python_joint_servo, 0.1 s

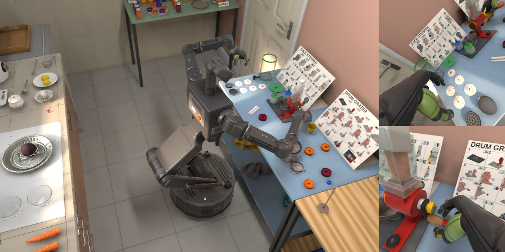R joints 75 58 -77 96 -114 43 -119, 600 -226 69, 14 48 -87, 99 -15 8, 35, tips 15 22 124, 24 72 125, 6 72 125, -10 40 66, -21 39 60. L joints 96 74 -70 111 91 -78 16, 452 310 206, 0 1 -100, -92 39 0, 71, tips 15 -4 125, 23 -90 125, 6 -90 125, -10 -40 66, -21 -39 60. Torso joints 263. Base. Camera -753 -1244 1569, 32 62 -72, 89 -45 0
right.servo_j([1.316, 1.007, -1.343, 1.668, -1.984, 0.758, -2.071])
right.gripper.move(0.035)
right.move_thumb(0.015, 0.022, 0.124)
right.move_index(0.024, 0.072, 0.125)
right.move_middle(0.006, 0.072, 0.125)
right.move_ring(-0.010, 0.040, 0.066)
right.move_little(-0.021, 0.039, 0.060)
left.servo_j([1.684, 1.294, -1.215, 1.944, 1.593, -1.369, 0.271])
left.gripper.move(0.071)
left.move_thumb(0.015, -0.004, 0.125)
left.move_index(0.023, -0.090, 0.125)
left.move_middle(0.006, -0.090, 0.125)
left.move_ring(-0.010, -0.040, 0.066)
left.move_little(-0.021, -0.039, 0.060)
torso.move(0.263)
base.move(0.000, 0.000, 0.000)

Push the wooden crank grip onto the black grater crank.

right.servo_j([1.312, 1.003, -1.344, 1.665, -1.991, 0.754, -2.066])
right.gripper.move(0.034)
right.move_thumb(0.015, 0.022, 0.125)
right.move_index(0.024, 0.071, 0.126)
right.move_middle(0.006, 0.071, 0.126)
right.move_ring(-0.010, 0.040, 0.067)
right.move_little(-0.021, 0.039, 0.059)
left.move_thumb(0.015, -0.003, 0.125)
left.move_index(0.024, -0.090, 0.125)
left.move_ring(-0.010, -0.041, 0.066)
base.move(0.000, 0.000, 0.001)
